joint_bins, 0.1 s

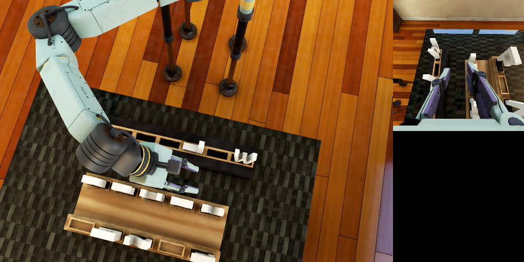R joints 54 85 -70 104 -63 80 -40, 702 119 919, -3 64 -77, 100 5 0, 36. Torso joints 580. Base. Camera 784 156 1745, -23 -6 -97, -27 96 1

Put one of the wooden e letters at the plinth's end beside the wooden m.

123 126 125 118 125 127 121 76 128 128 128 128
